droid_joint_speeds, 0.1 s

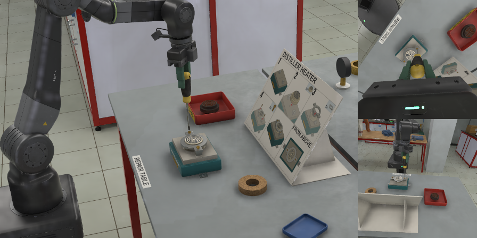R joints -22 29 72 0 78 63, 560 132 258, 1 0 -100, 65 76 1, 31. Torso joints 421. Base. Camera 162 -1527 1007, 19 87 -46, 96 -25 -7

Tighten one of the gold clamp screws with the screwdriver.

[0.02, -0.01, 0.01, 0.02, 0.00, -2.15, 1.00, 0.000, 0.000, 0.000, 0.00]
